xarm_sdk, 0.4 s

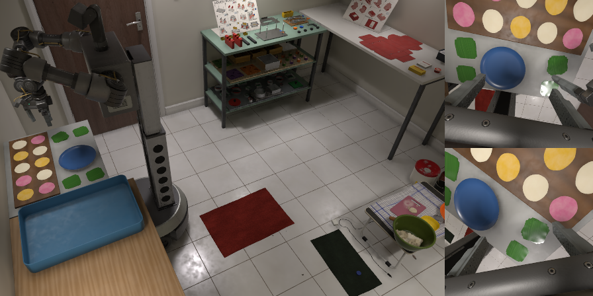R 436 -158 186, -11 24 -96, 75 -62 -24, 110. L 386 -30 272, 0 0 -100, 0 -100 0, 110. Base. Camera 184 1646 1376, -31 -67 -67, -91 42 1
right.set_servo_cartesian([436.5, -158.3, 185.6, -165.8, -6.2, 48.8])
right.set_gripper_position(850)
left.set_servo_cartesian([386.1, -29.7, 271.7, -180.0, 0.1, 0.0])
left.set_gripper_position(850)
base.move(0.0, 0.0, 0.0)

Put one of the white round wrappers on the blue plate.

right.set_servo_cartesian([461.6, -182.6, 200.8, -175.8, -2.4, 55.1])
left.set_servo_cartesian([386.1, -29.8, 272.3, -180.0, 0.0, 0.0])
